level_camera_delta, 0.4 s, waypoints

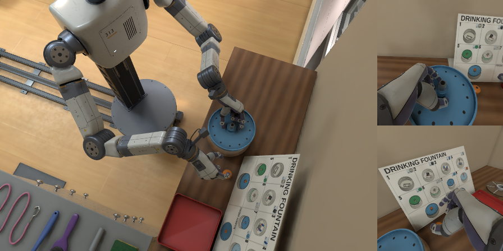R 91 1006 206, 63 75 21, 32 0 -95, 34, tips 16 13 124, 15 81 126, 6 43 74, -10 40 66, -22 39 60. L 134 1063 375, -6 77 -64, -99 1 10, 30, tips 15 -15 124, 15 -78 125, 7 -44 68, -10 -41 59, -21 -39 53. Base. Camera 1177, -3 94 34, 100 4 0

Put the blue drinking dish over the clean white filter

R500502500500500500499t500500500i500500500m500500500r500500498l501500499 L500498502501499501501t500501500i500499500m500500506r500501506l500500504 B500500500
